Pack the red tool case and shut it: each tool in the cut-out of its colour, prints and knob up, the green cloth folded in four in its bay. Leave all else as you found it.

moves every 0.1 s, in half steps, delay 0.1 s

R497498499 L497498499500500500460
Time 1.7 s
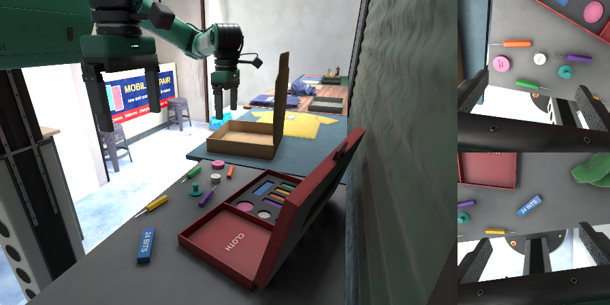C524 R460530355501600500463500407110e431406300 L497552443499600499464499407110e465502531

L490504497499500498460
L482516492499500498460
L467536487500500494471
L450556480499500492500
L438570476496500491500
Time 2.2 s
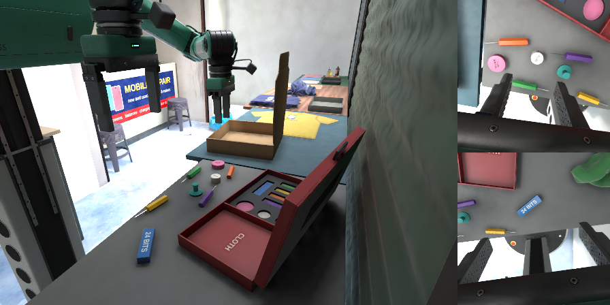C524 R460530355501600500463500407110e431406300 L492558442502600499464500407053e464504531

L433576474496500489500
L433576474496500489500
L434574473496500489500
L437570474498500490500
L442564477498500490500
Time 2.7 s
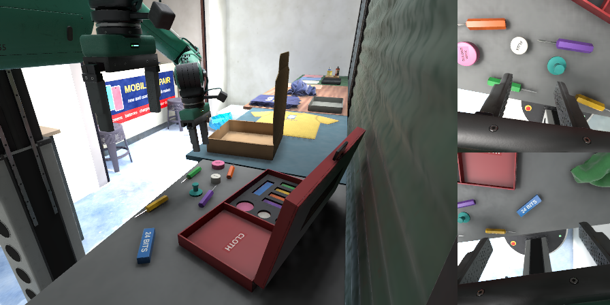C524 R460530355501600500463500407110e431406300 L475579435512599495464500407053e456515530

L455550483497500493500
L471532490
L483514494499502498500
R497500499 L492504496
hold
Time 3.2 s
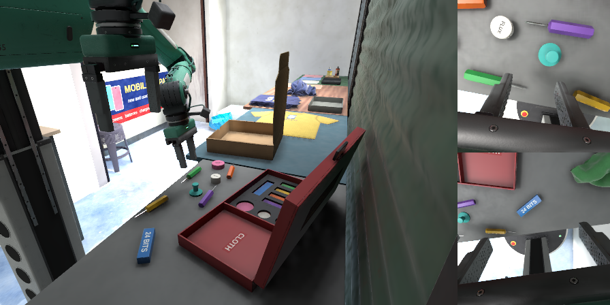C524 R460530355501600500463500407110e431406300 L466589432516598494463500407053e450523527

hold
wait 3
L497496499
hold
hold
L497500499
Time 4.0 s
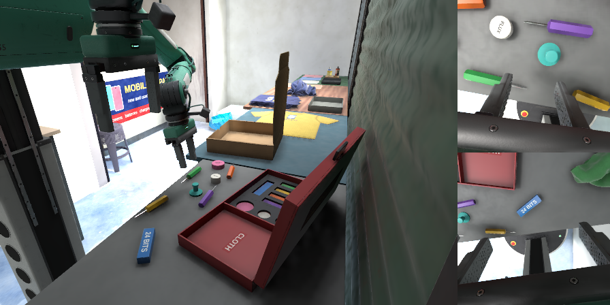C524 R460530355501600500463500407110e431406300 L466589432516598494463500407053e450523527

L501508491
L506520483500498500500
L514536469
L518550461
L515552467
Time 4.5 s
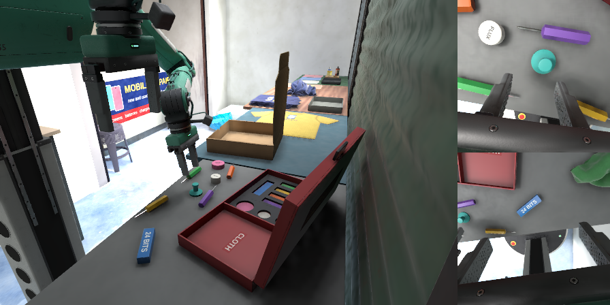C524 R460530355501600500463500407110e431406300 L469595427516599494464500407053e450527523

L511548479e505522473
L507536489e504512483
L503524497499500498475
L499512498
L497502499500500500500
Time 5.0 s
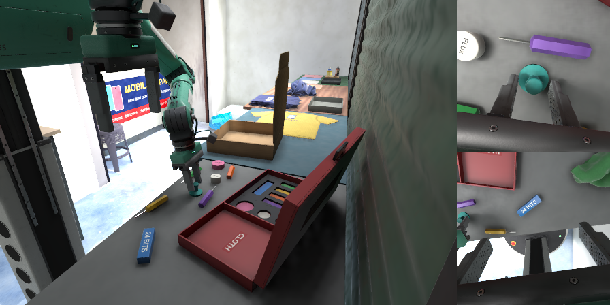C524 R460530355501600500463500407110e431406300 L471606423516598494464500407029e450532517

hold
L499498498500498500500
L499498498500498500489
hold
hold
hold
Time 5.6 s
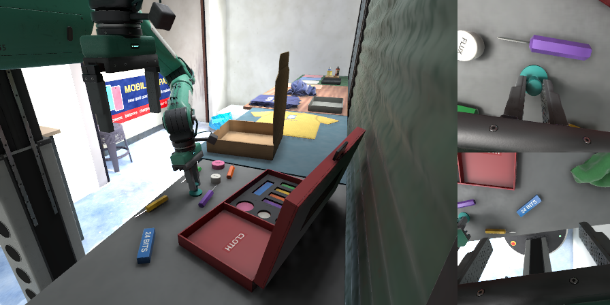C524 R460530355501600500463500407110e431406300 L471606423516599494465500406019e450533516

L498484501500500500497
L497464499
L504436494
L515418488500502500496
L540426475500502500490
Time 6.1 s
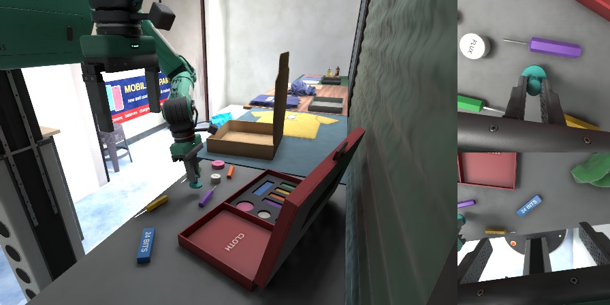C524 R460530355501600500463500407110e431406300 L472596422516598494465500406017e451531517

L564446459500504500500
L572470454502504499503e549502449
L543488471
L511496489
hold
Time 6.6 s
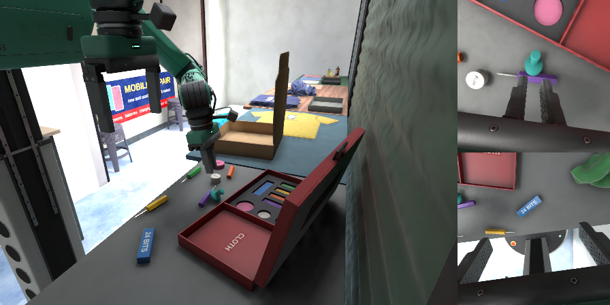C524 R460530355501600500463500407110e431406300 L486586414516599494462500407017e461530509

hold
hold
R499500498
hold
hold
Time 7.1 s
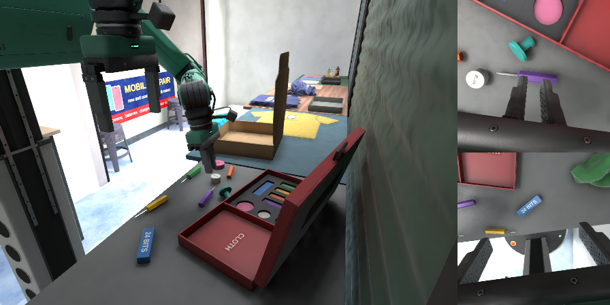C524 R460530355501600500463500407110e431406300 L486586414516598494462500407017e461531509

hold
hold
L498498501
hold
L499498498500500500535
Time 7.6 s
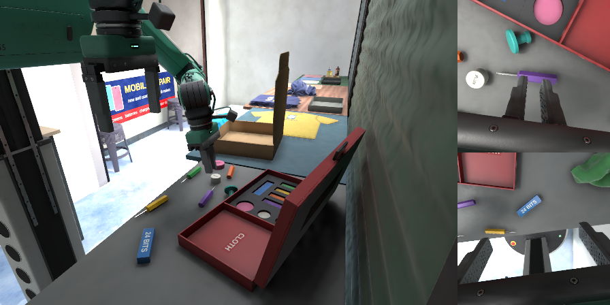C524 R460530355501600500463500407110e431406300 L486586414516598494462500407017e461531509

L500500500501504502500
L503502503501512502500
L509504507501526504500
L515508511504540505500
L518510515505548507500
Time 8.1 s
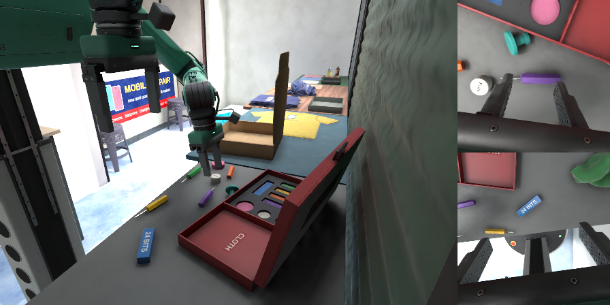C524 R460530355501600500463500407110e431406300 L487587415513599493450500414052e462529510

L521512516505552507500
L522512518507554506500
L522512518507556506500
L522512519507556506500
L522510519508556505500
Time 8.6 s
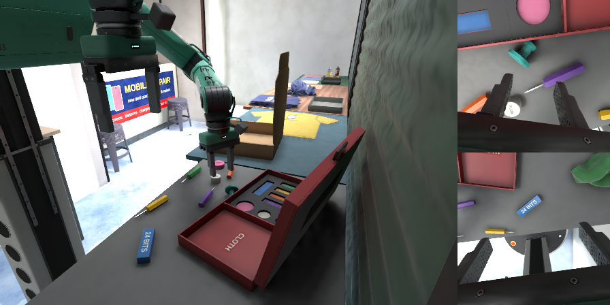C524 R460530355501600500463500407110e431406300 L494591420504600494414500449052e468522512

L520510518508552504500
L518508515507544502500
L512506510506532500500
L507502506504522500500
L501500504503512501500
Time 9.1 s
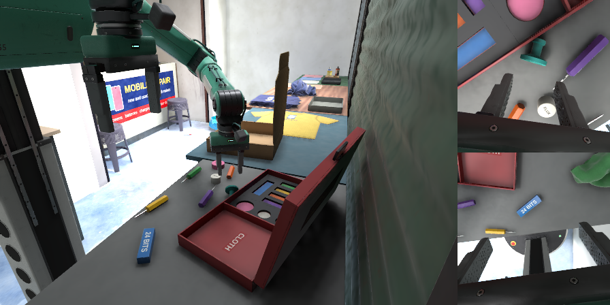C524 R460530355501600500463500407110e431406300 L499594424500600500401500487052e472518511

L500498500500504500500
hold
hold
L498514494500496500497
L498532490500494500496
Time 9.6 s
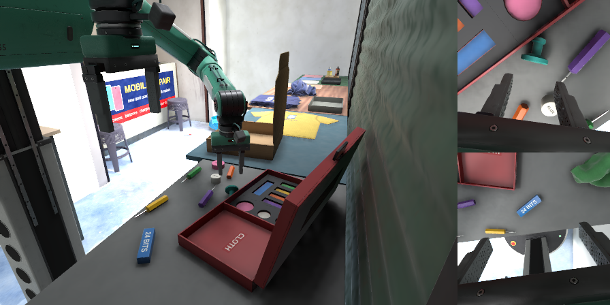C524 R460530355501600500463500407110e431406300 L500594424500600500401500490052e473517511

L498540488500494500500
L500540487500494500500
L500536489
L497530493501498497500
L496526495
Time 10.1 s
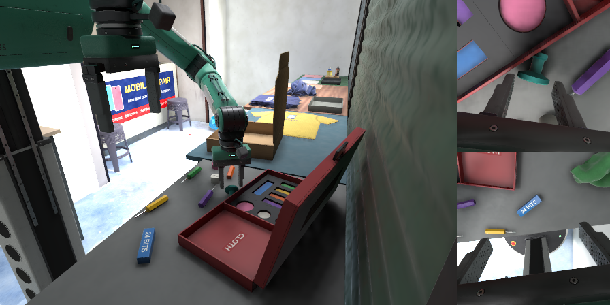C524 R460530355501600500463500407110e431406300 L500605421500600500401500485048e472523506

L496520495
L499510498500500500500
hold
hold
L497498499500500500497
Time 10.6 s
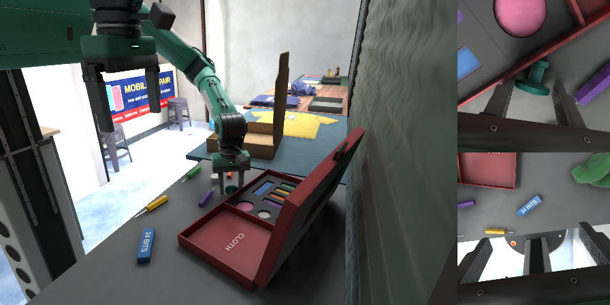C524 R460530355501600500463500407110e431406300 L500609420500600500401500485048e471525504

L498498501500500500496
L498498501500500500497
hold
L497498499500500500497
hold
hold
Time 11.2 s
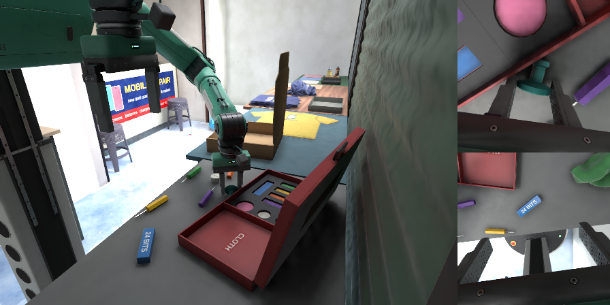C524 R460530355501600500463500407110e431406300 L500609421500600500401500485041e471525504

L497498499500500500497
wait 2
L497498499500500500497
L497498499499500498500
L498498501492500496500e500492511
L499498503482500496500
L498498505466500496500
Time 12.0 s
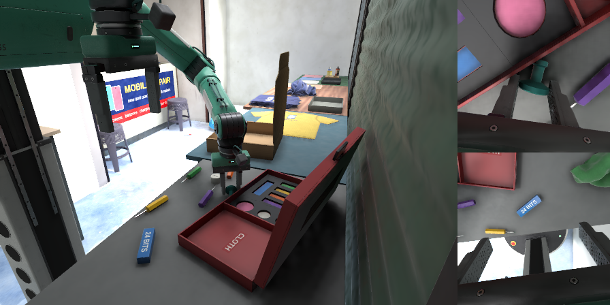C524 R460530355501600500463500407110e431406300 L500609420501600498401500485036e471524505

L496498508454500492500
L495500510445500491500
L496500508443502491500
L498500505452502490500
L498502505460500491500
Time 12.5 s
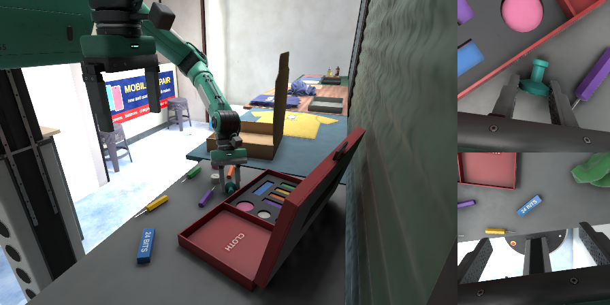C524 R460530356501600500463500407110e431406300 L499609422506590457401499485036e461519522

L497504510
L496506512498500501500
L496508512518500504500
L496508512534500506500
L498506511543498507500
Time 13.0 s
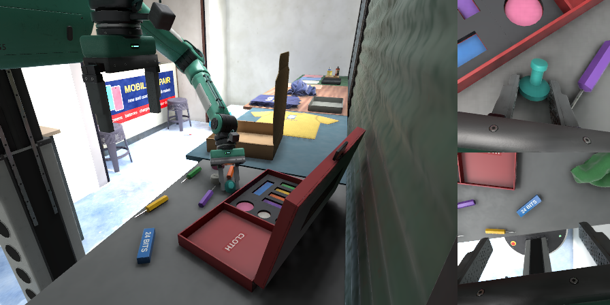C524 R460530355501600500463500407110e431406300 L499610425508584446401500485036e458517526

L498506511548498508500
L498506511547500506500
L498506511543500505500
L499504509532500505500
L498504505520500503500
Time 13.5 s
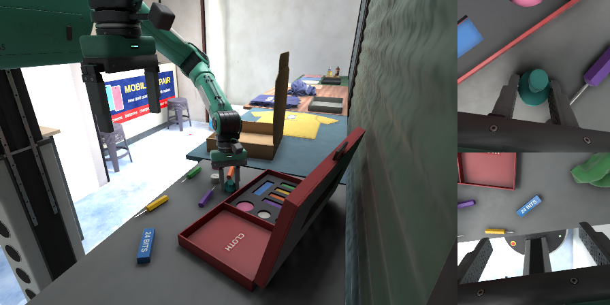C524 R460530355501600500463500407110e431406300 L499611428503599484401500485036e465520516

hold
L498502501
L498502501502500499500
hold
hold
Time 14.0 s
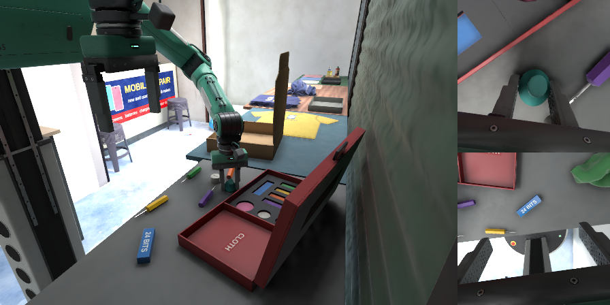C524 R460530355501600500463500407110e431406300 L499612429501600493401500485036e467522513

L498502501500500500517
hold
hold
hold
L495498498
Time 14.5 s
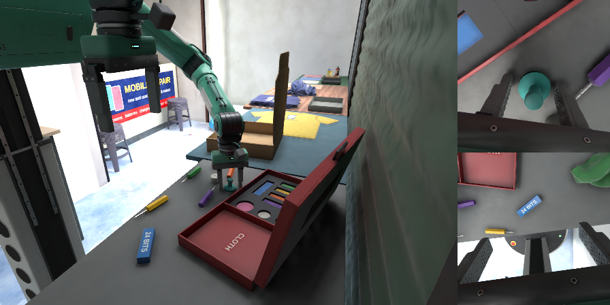C524 R460530355501600500463500407110e431406300 L499612429501600493401500484053e467521513

L495488498
L497470499497498499500
L499448503490492497500
L496436506486488497500
L493446505486490497500
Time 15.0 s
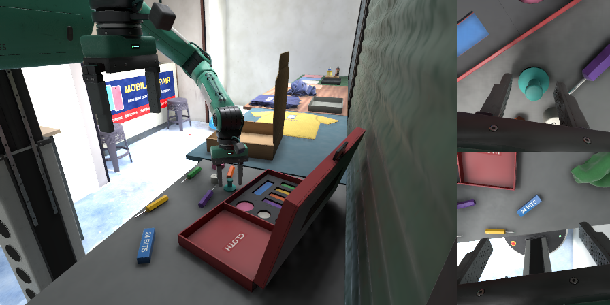C524 R460530355501600500463500407110e431406300 L499606429502600490402500482053e467519516

L497464503490492497500
L498484501496496500500
L499494498
hold
hold
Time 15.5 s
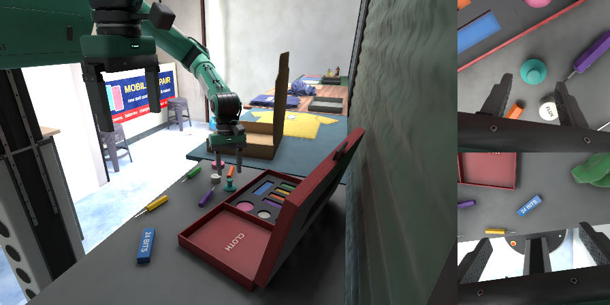C524 R460530355501600500463500407110e431406300 L499598430504598483403500476053e465515522

L497508499
L497520499
L497530497
L498536494
L500530494
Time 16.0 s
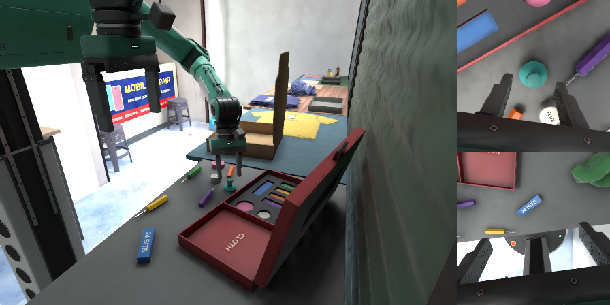C524 R460530355501600500463500407110e431406300 L499602430504598483403500476053e465517521

L500518494500500500475
hold
L497500499
hold
L497498499499498498489
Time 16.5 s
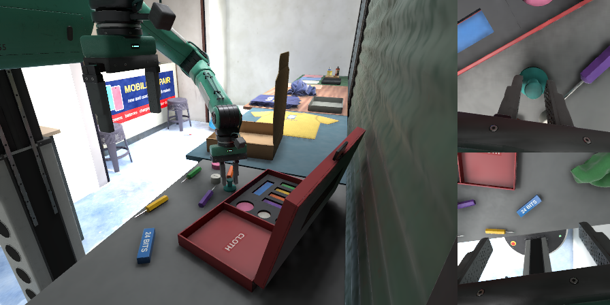C524 R460530355501600500463500407110e431406300 L499607429504598483403500476028e464519519

L497498499
L497498499500500500500
hold
hold
L497480499
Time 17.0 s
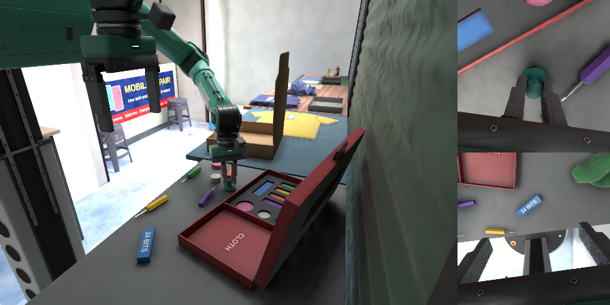C524 R460530355501600500463500407110e431406300 L499607429504598483403500476018e464519519

L499460498e512480508
L505432492500496500500
L513412478500492500497
L534424453500482500496
L553450429500470500509
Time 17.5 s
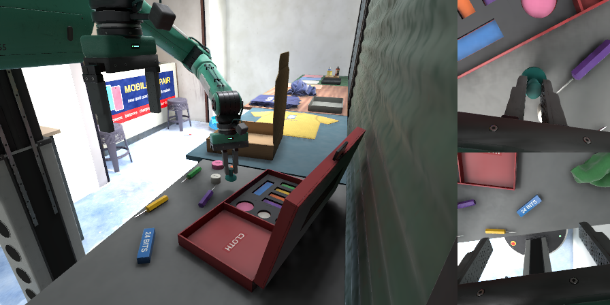C524 R460530355501600500463500407110e431406300 L501593427505598483404500473017e467514520

L562476415500464500500
L566490409500464500500
L566498409500464500500
L565496412499464498500
L565496412501464497500
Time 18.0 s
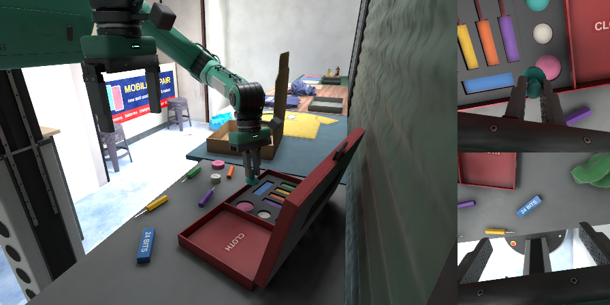C524 R460530355501600500463500407110e431406300 L517587404509599485417499444017e476523498

L564500414501464497500
L554520427499470498500
L539538445499478498500e510508419
L521540471499488498500
L507532491
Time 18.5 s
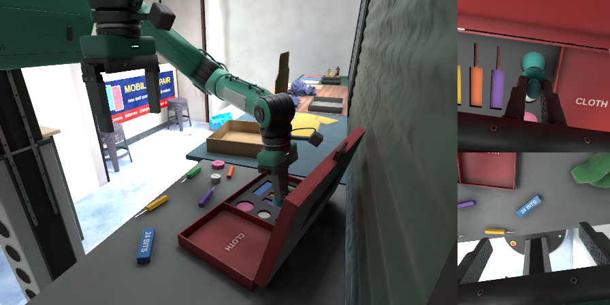C524 R460530355501600500463500407110e431405301 L532591383513599489436500423017e482527471

L499518503
L497504503500500500500
hold
hold
L498512501
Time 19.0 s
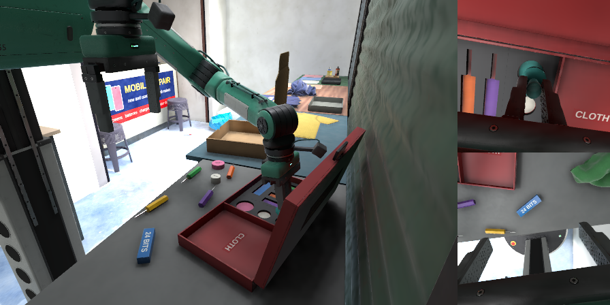C524 R460530355501600500463500407110e431405300 L534596382513598489438500422017e481528469

L501526502
L501530502
L501526502
L498522501
L498518501
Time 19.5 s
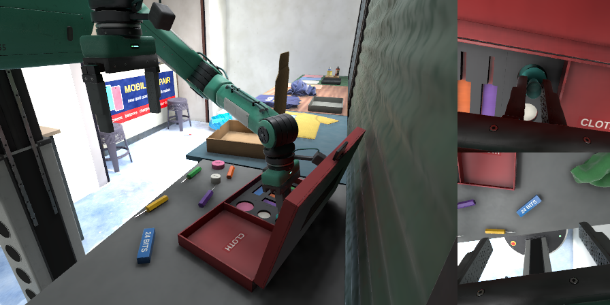C524 R460530355501600500463500407110e431406300 L534602382513599489438500422017e480529467

L496510501
L494506502
L494502502
L494502502
L494504502
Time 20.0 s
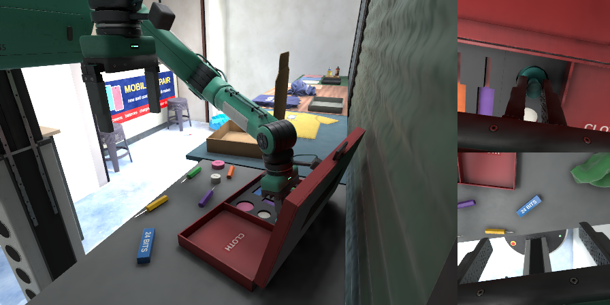C524 R460530355501600500463500407110e431405300 L534605382514598489438500422017e479530466

hold
hold
L494504502500500500512
hold
hold
hold
